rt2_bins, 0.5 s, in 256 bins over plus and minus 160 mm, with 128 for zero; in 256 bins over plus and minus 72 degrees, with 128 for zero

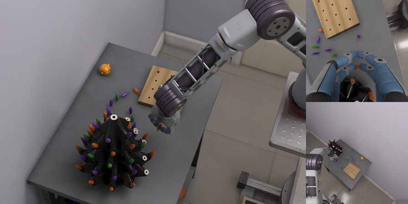R 754 285 106, 14 -29 -95, -94 26 -21, 0, tips 18 -7 147, 18 6 147, -18 13 146, -18 -12 146. Camera 486 1271 1545, 18 -58 -79, -93 -35 4

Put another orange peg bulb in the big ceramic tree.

0 83 187 141 147 124 62 255 128 128 128 128 128 128 128 128 128 128 128 128
